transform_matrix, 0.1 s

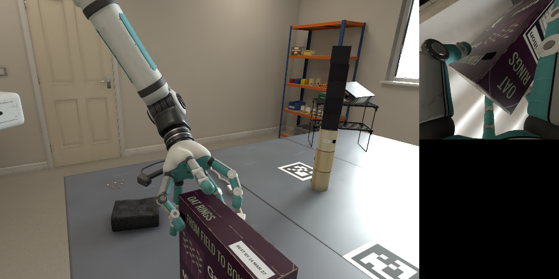R 665 126 330, 55 -54 -64, 70 71 0, 95, tips 0 -55 147, 110 -36 132, 33 45 147, -33 45 147, -110 -36 132. Camera 773 -269 607, -25 92 -31, 96 27 2
matrix: -0.453 0.702 0.549 0.665 0.445 0.712 -0.543 0.126 -0.772 -0.002 -0.635 0.330; gripper: 0.095; thumb: 0.000 -0.055 0.147; index: 0.110 -0.036 0.132; middle: 0.033 0.045 0.147; ring: -0.033 0.045 0.147; little: -0.110 -0.036 0.132

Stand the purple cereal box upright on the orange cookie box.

matrix: -0.453 0.701 0.552 0.675 0.445 0.714 -0.541 0.118 -0.773 0.001 -0.635 0.320; gripper: 0.091; thumb: 0.000 -0.053 0.147; index: 0.113 -0.037 0.129; middle: 0.030 0.042 0.146; ring: -0.030 0.042 0.146; little: -0.112 -0.036 0.130
